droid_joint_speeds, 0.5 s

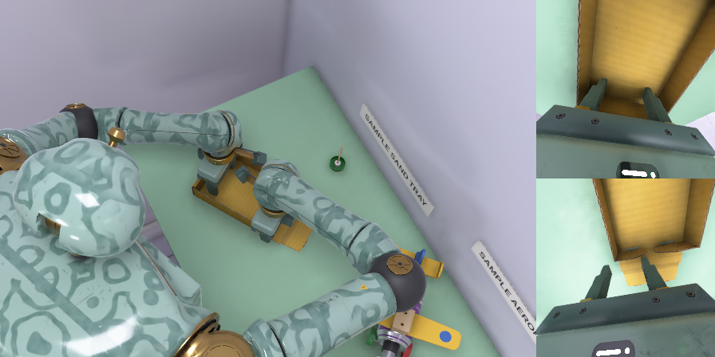R joints 86 26 -107 110 100 -87 10, 378 -80 45, 1 1 -100, 98 21 1, 53. L joints 43 20 -58 101 93 -132 31, 403 84 14, 0 0 -100, -98 -21 0, 63. Torso joints 415. Base. Camera -59 -370 1383, 35 25 -90, 64 -77 3

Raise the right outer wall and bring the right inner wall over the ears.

[0.09, 0.09, -0.02, -0.14, 0.14, 0.08, 0.69, 0.59, 0.00, 0.00, 0.00, 0.00, 0.00, 0.00, 0.00, 0.42, 0.000, 0.000, 0.000, 0.000]
